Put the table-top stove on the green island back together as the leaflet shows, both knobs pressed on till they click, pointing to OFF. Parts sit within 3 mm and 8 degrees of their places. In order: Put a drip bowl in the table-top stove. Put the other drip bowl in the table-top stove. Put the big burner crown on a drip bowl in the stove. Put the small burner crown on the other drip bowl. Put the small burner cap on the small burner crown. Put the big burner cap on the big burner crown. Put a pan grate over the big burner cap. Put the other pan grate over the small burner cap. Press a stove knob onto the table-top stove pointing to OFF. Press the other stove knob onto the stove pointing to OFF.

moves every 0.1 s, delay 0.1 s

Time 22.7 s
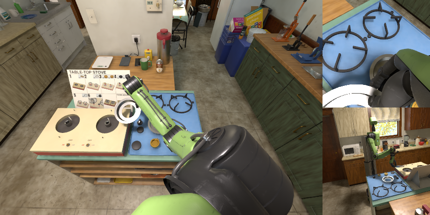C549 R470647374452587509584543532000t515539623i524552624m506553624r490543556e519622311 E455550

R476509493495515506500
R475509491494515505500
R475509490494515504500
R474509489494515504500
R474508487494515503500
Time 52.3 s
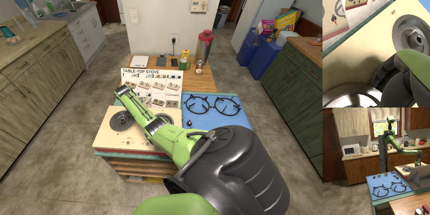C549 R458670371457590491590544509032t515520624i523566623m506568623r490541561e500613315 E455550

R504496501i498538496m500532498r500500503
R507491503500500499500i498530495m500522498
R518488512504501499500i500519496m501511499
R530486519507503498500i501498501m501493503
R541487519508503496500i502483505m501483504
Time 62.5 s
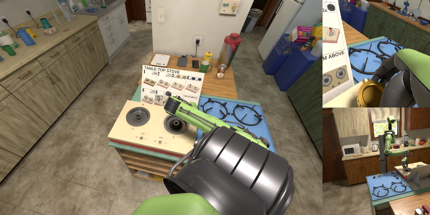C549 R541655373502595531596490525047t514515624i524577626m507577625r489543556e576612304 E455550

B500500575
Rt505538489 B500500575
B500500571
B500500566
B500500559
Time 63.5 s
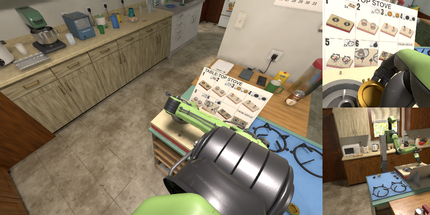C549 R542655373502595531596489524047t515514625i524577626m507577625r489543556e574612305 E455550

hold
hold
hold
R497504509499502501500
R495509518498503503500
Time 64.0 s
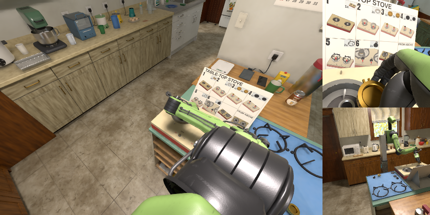C549 R541656373502595531596490524047t515514625i524577626m507577625r489543556e574612305 E455550

R493511522498503503500
R493511521498503504500
R496511513499502503500
R499511505499501502500
R500507501
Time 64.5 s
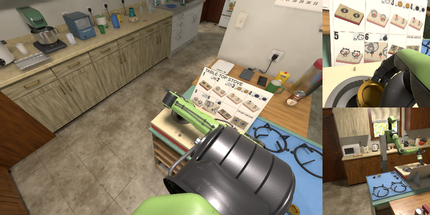C549 R539663382499596528598496519047t515514625i524577626m507577625r489543556e564616309 E455550

hold
hold
hold
hold
R499498499
hold
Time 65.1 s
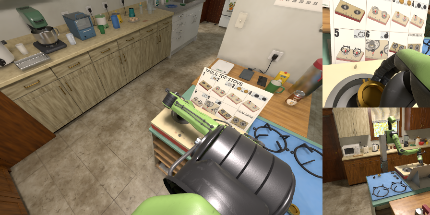C549 R539664383498596527598497519047t515514625i524577626m507577625r489543556e563616309 E455550

hold
hold
R500500500
R500502500
R500504499501500501500
R500504499
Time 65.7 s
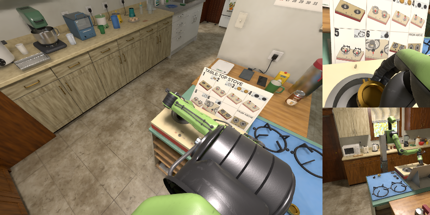C549 R539664383498596527598497519047t515514625i524577626m507577625r489543556e563616309 E455550

R500504499
R500505500499500500500
R500505500
R500504500500500501500
R500504499
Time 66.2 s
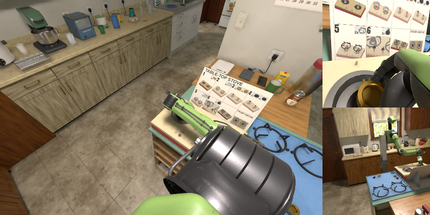C549 R539667383497596527598498519047t515514625i524577626m507577625r489543556e563617308 E455550

R500504499
R500505499
R499505500500500501500
R499503500
hold
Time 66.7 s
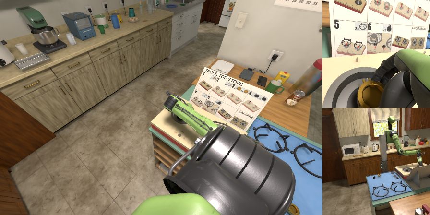C549 R539670383495596527598500519047t515515625i524577626m507577625r489543556e563617308 E455550

hold
R500500500
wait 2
Rt502538488m499481494
Rt501533492i498483497m499484496
Rt500514498i499493499m500493499
R500501500t500499500i500501500m501500500
Rt500498500i500502500m501501500
Rt500497500i500503500m500503500
Rt500497500i500503500m500503500
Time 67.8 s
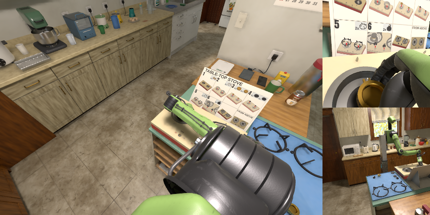C549 R539670383495596527598500519052t516512625i524579626m507579626r489543556e562618308 E455550

Rt500491499i500509499m500510499r500499504
Rt500491500i500509500m500510500r500499505
Rt500495500i499506500m500506500r501499505
Rr501499505
Rr500499505
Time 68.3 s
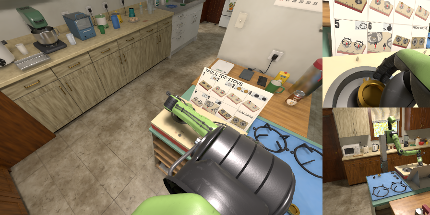C549 R539670383495596527598500519072t515503624i524589626m507590626r490542561e562618308 E455550

Rr500499504
Rt500501500
R500499500
R500498500
R499492499500500499500
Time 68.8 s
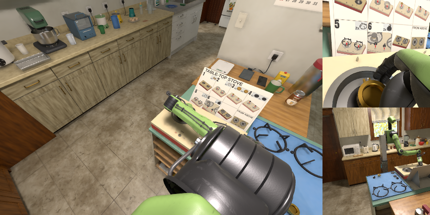C549 R539670383495596527598500519071t515504624i523589626m507590626r490540566e563618308 E455550

R499484499500500498500
R499482494500497497500
R498486489498493496500
R499490487497492496500
R499493488498493497500
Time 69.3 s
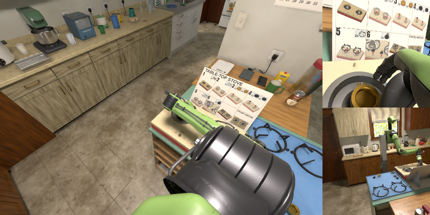C549 R538663380498597525596495526070t515504624i523589626m507590626r490540566e565616308 E455550

R499494490498494498500
R499495492499496498500
R499497496499498499500
hold
R500500500
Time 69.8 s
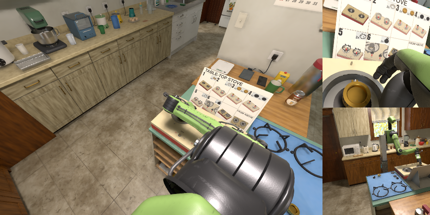C549 R538660376500597523594492534070t515504624i523589626m507590626r490540566e569615306 E455550

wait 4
R500501500
hold
hold
hold
B500500503
B500500515
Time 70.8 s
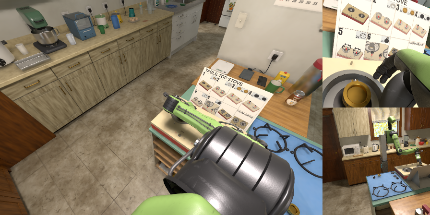C549 R538661376500597523594492533070t515504624i523589626m507590626r490540566e569615306 E455550

B500500530
R499499500500499500500 B500500537
B500500530
hold
B496500502
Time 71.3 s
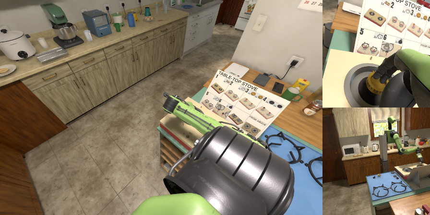C549 R538661376500597523594492534070t515504624i523589626m507590626r490540566e570615305 E455550

B489500498
B481500499
B474500499
R501499498 B467500499
B460500499
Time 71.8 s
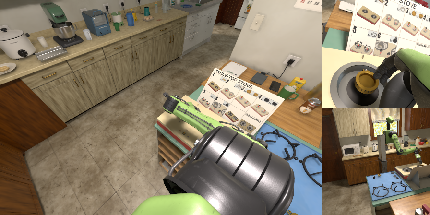C549 R538661376500597523594492534070t515504624i523589626m507590626r490540566e568615307 E455550

B454500500
B449500500
B444500499
B439500499
B435500499
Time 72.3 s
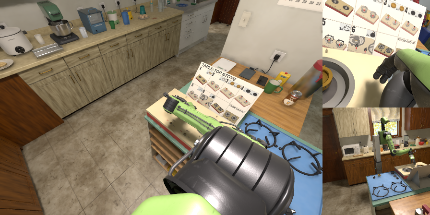C549 R538661375500597523594492534070t515504624i523589626m507590626r490540566e567615308 E455550

B433500499
B430500499
B429500499
B429500499
B429500499
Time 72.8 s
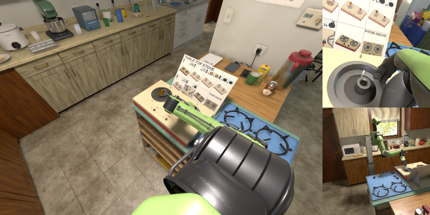C549 R538661376500597523594492534070t515504624i523589626m507590626r490540566e567615309 E455550

B429500500
B431500500
B434500499
B437500499
B442500499
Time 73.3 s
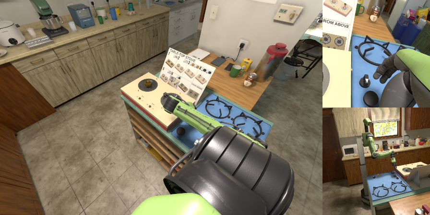C549 R538661376500597523594492534070t515504624i523589626m507590626r490540566e567615309 E455550

B446500499
B451500500
B457500500
B464500500
B470500499
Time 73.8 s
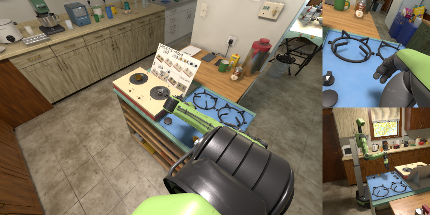C549 R538661376500597523594492534070t515504624i523589626m507590626r490540566e567615308 E455550

B477500500
B484500500
B492500500
hold
hold
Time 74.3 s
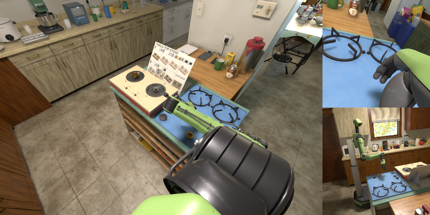C549 R538661376499597523594492534070t515504624i523589626m507590626r490540566e569615306 E455550

R501503497499496499500t500504500i500497500m500496500
R504505491499492498500t500505500i500496500m500495500
R506507486498489498500i500496500
R507509484497486497500t500504500i500498500
R507510483497484497500t500512500i500495500m499494499r500500498
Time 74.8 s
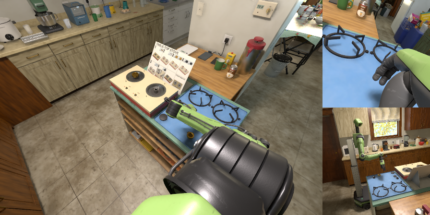C549 R540663372500598521588490546062t516509624i523585626m507585626r490540566e574614303 E455550

R507510482497483497500t499500500i500499500m500499500r500499500
R507510481496483497500m500501500r500500501
R507510481496483497500r500500501
R507510481496483497500
R506509482495484497500
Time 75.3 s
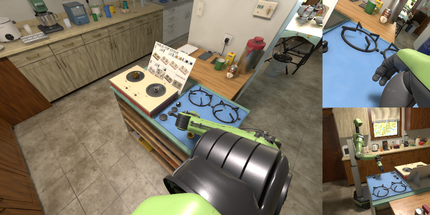C549 R545669361500599515568489572059t515510624i523584626m506584625r490540566e587607297 E455550

R505508483495485497500
R504507485496487498500
R504507487496489499500
R504507489497491499500
R502509493497494500500
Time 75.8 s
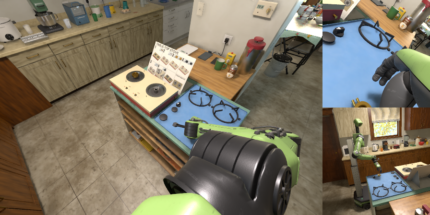C549 R548673353502600507547492588060t515509624i523584626m506584625r490540566e595598295 E455550

R500510497
R500507499499499500500
hold
R500500499500500500500
R500500499
hold
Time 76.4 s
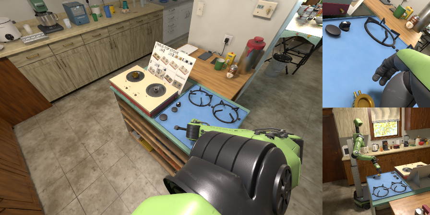C549 R548676352502600505544495590060t515509624i523584626m506584625r490540566e596598293 E455550

hold
R500500500
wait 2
R501508499499501500500
R502516499497501500500
R502519499497502501500
R501518500498503501500
R500515500498503501500
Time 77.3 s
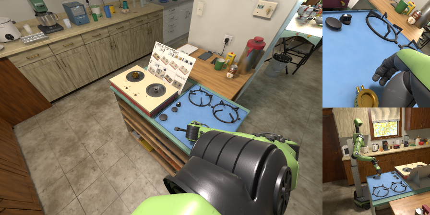C549 R549681351501600502545498589060t515509624i523584626m506584625r490540566e594603290 E455550

R500512500499501501500
R500507500
hold
R500500500500500500500
hold
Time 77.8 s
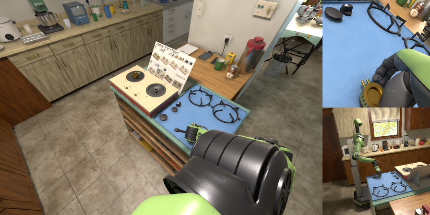C549 R549687351500600499547501588060t515509624i523584626m506584625r490540566e591607288 E455550

Rt500505500i500496500m500496500
Rt500506500m500495500
Ri500495500m500495500
Rt500504500i500495500m500495500
Rt500504500i500495500m500495500
Rt500504500i500495500m500495500
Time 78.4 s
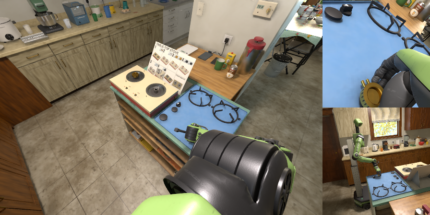C549 R549687351500600499547501588047t515516624i523577626m506577625r490540566e591607288 E455550

Rt500504500i500494500m500495500
Rt500504500i500494500m500495500
Rt500499500i500499500m500495500
Rt501508499i500496499m500497499
Rt502523495i499489498m500491497r500500497
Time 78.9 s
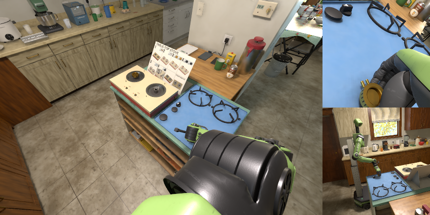C549 R549687351500600499547501588040t515517625i524572626m506571626r490540566e591607288 E455550

Rt503534490i498484496m499487495
Rm499486495r500500497
Rt503533490i498481495m499484494r500500497
Rt504533489
Rm500484494r500500497
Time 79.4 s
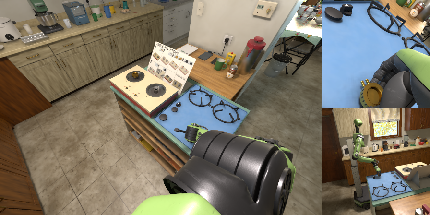C549 R549687351500600499547501588035t514521624i524571626m506570625r490540562e591607288 E455550

Rt505537487i497480494m500483494r500501497
hold
Rr500501497
Rt504537487i498479494r500501498
hold
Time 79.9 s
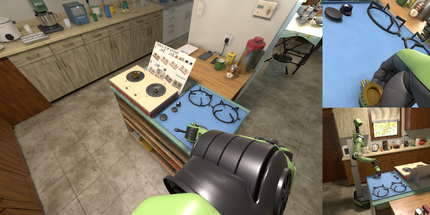C549 R549687351500600499547501588035t515521624i523571626m506570625r490542557e591607288 E455550

R500499501
R500490500501500499500r500501499
R499481501503501499500
R498480509504506499500
R497484518505511498500
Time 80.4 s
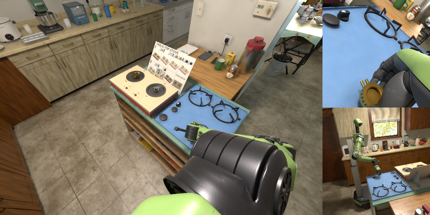C549 R549682352501600502549498587035t514521624i524571626m506570625r490543556e593604289 E455550

R496487524504515498500
R496489525504516499500
R495489524503517499500
R495488523503517500500
R493487521502517500500
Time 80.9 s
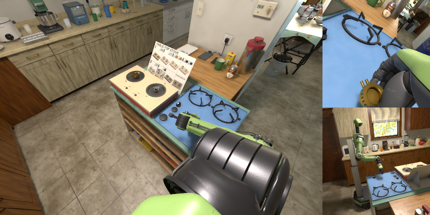C549 R547675365505600508572491569035t514521624i524571626m506570625r490543556e583611295 E455550

R493486519501517500500
R491486517501516501500
R491484516501516501500
R492484514500515501500t506537486
R492485511500513501500
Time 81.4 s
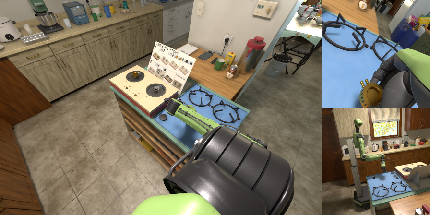C549 R542668375506599509590491543035t514521624i524571626m506570625r490543556e569616304 E455550

R493486509500510501500
R495487507500509500500
R496489505499507500500
R497492504499505500500
R498496502500503500500
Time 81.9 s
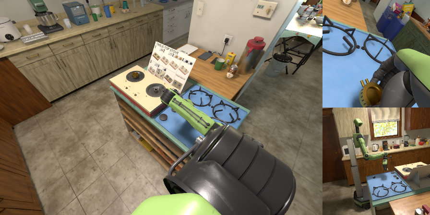C549 R539662379507600507596492527035t516521624i524572626m506570625r490543556e560616311 E455550

R499498500
hold
hold
hold
B505500500
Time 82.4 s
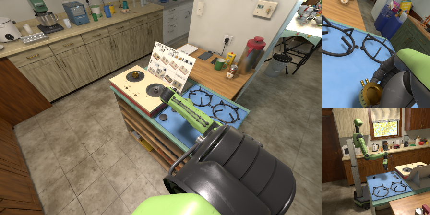C549 R539661379507600507596492525035t516521624i524572626m506570625r490543556e558616312 E455550

Rt503537487i497478493 B516500500
B529500499
B540500499
B549500500
B556500500
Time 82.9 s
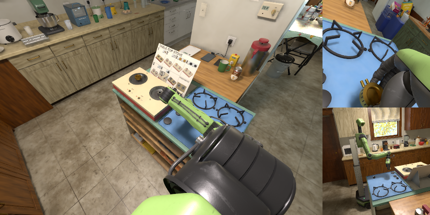C549 R539661379506600507596492525035t515521624i525571626m506570625r490543556e560616311 E455550

B562500499
B564500499
B564500499
B563500500
B560500500
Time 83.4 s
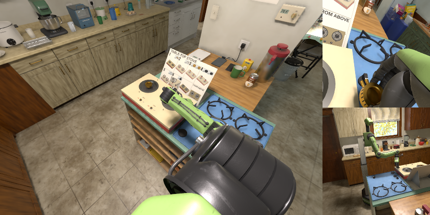C549 R539661379507600507596492525035t515521624i525571626m506570625r490543556e561616310 E455550

B553500499
B544500499
B534500500
B523500500
B512500500
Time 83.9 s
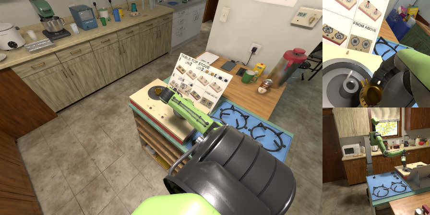C550 R539661379507600506596492525035t515521624i525571626m506570625r490543556e559616311 E455550

B503500494
B499500483
B499500475
B500500480
hold
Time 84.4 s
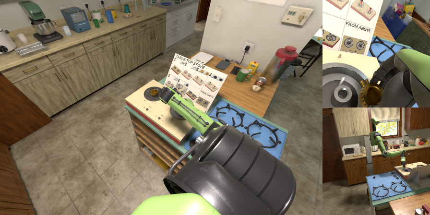C549 R539661379507600507596492525035t515521624i525571626m506570625r490543556e557616313 E455550

hold
hold
hold
hold
hold
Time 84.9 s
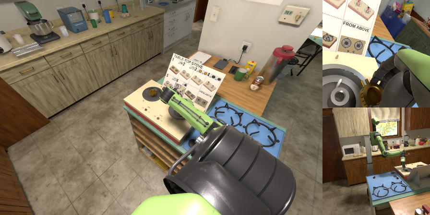C549 R539661379507600507596492525035t515521624i525571626m506570625r490543556e559616312 E455550

hold
hold
R497500507499504501500t505537487i496478493m500484494
R495501514498508502500
R492500519498511503500
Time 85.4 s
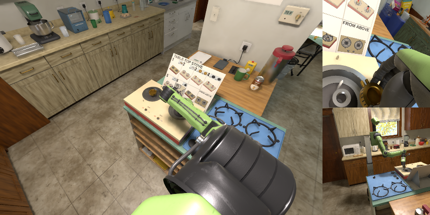C549 R538661381506600505597493522035t515521624i523571626m506570625r490543556e557616314 E455550

R492498521498512504500
R492497517498512503500
R494498512498510503500
R497503506498506502500
R499507502499503501500
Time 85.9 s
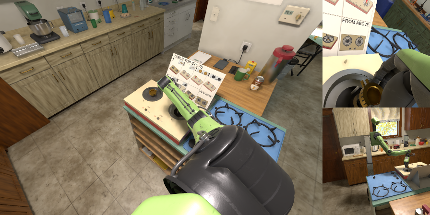C549 R534661390500600500600500502035t516521624i523571626m506570625r490543556e543612323 E455550

hold
R500501500
hold
R500499500500500500500
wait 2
R500502500
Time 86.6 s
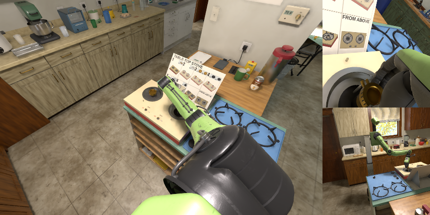C549 R534663390499600499600501500035t516521624i523571626m506570625r490543556e541612324 E455550

R501504500
R500504500
R500504499t503537487
R500505499500500500500
R500505500
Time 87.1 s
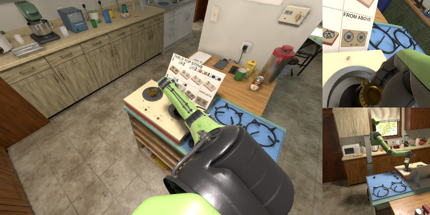C549 R534666390499600499600501500035t515521624i523571626m506570625r490543556e541612323 E455550

R499504500500500501500
R499504500
R500504500
R500504500
R500504500
